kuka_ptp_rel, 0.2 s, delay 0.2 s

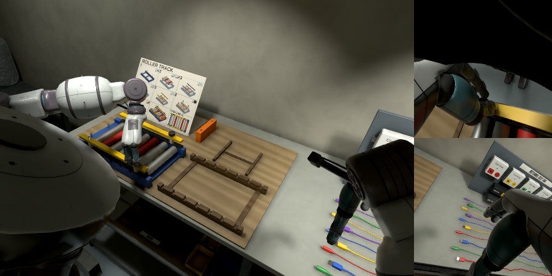R joints 105 59 -45 126 -111 102 -126, 634 -256 321, 0 0 -100, 100 0 0, 119, tips 21 -14 152, 30 130 154, 6 130 155. L joints 90 82 -59 111 124 -98 -95, 490 424 126, 0 0 -100, 60 80 0, 10, tips 33 -44 151, 30 -74 153, 5 -75 154. Torso joints 413. Base. Camera 128 -288 795, 59 55 -59, 72 -70 6

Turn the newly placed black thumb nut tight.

L: PTP_REL {A1 -0.53, A2 1.25, A3 0.15, A4 0.43, A5 0.43, A6 2.78, A7 2.81}
L: GRIP(12.2)
L: SET_thumb({thumb_x 3.5, thumb_y 5.6, thumb_z 1.0})
L: SET_index({index_x 0.1, index_y -3.6, index_z 1.0})
L: SET_middle({middle_x -0.5, middle_y -3.0, middle_z 1.0})
